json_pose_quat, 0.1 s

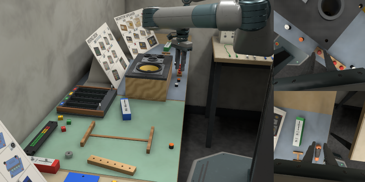R 502 -673 893, 0 0 -100, -99 -17 0, 32. L 416 -181 827, 0 0 -100, 82 -57 0, 32. Base. Camera 76 1471 1451, 31 -85 -42, -94 -35 1
{"right": {"position": [0.502, -0.673, 0.893], "rotation": [0.001, -0.764, 0.645, -0.001], "gripper": 0.032}, "left": {"position": [0.416, -0.181, 0.827], "rotation": [0.000, -0.885, -0.466, 0.000], "gripper": 0.032}, "base": [0.000, 0.000, 0.000]}

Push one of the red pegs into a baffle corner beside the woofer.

{"right": {"gripper": 0.031}, "left": {"position": [0.416, -0.181, 0.810], "rotation": [-0.001, -0.885, -0.466, 0.000]}}
